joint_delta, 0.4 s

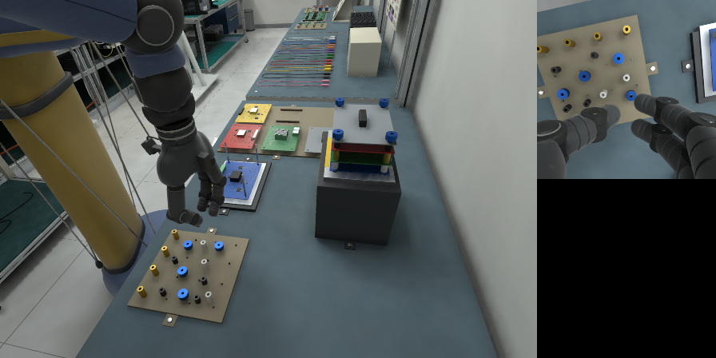R joints 80 89 -109 117 -63 -11 59, 449 -599 132, -1 4 -100, 55 84 3, 13, tips 0 -18 176, 15 18 178, -15 16 178. Torso joints 902. Base. Camera 569 -1029 538, 3 78 -62, 99 -10 -7

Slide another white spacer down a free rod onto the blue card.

R474523516413520519493499t500501500i500500500m500500500 B500500500
